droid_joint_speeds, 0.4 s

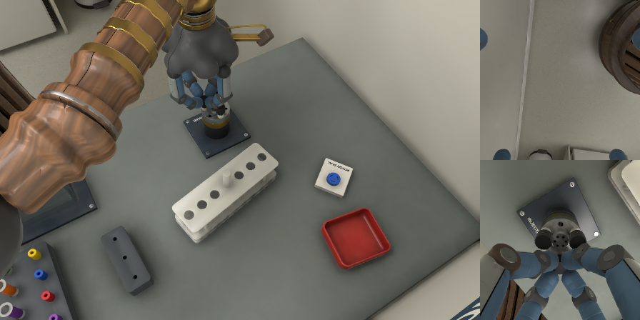R joints 42 89 -87 116 89 -93 -156, 602 -124 118, 0 0 -100, -64 -77 0, 12, tips 0 -16 177, 16 -1 177, 1 16 177, -16 0 177. L joints -102 -66 103 136 82 -115 144, 467 357 109, 0 0 -100, 0 -100 0, 195, tips 0 110 179, 110 0 179, 0 -110 179, -110 0 179. Torso joints 264. Base. Camera 688 -596 688, -1 50 -86, 100 6 2

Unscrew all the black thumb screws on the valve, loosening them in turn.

[-0.01, 0.00, -0.01, 0.00, -0.01, 0.00, -0.24, 1.00, 0.000, -0.015, 0.007, 0.025, 0.002, 0.013, -0.002, 0.027, 0.015, -0.026, -0.001, 0.017, 0.00, 0.01, -0.01, 0.00, -0.01, 0.00, 0.00, 0.00, 0.000, 0.000, 0.000, 0.000, 0.000, 0.000, 0.000, 0.000, 0.000, 0.000, 0.000, 0.000, 0.005, 0.000, 0.000, 0.000]
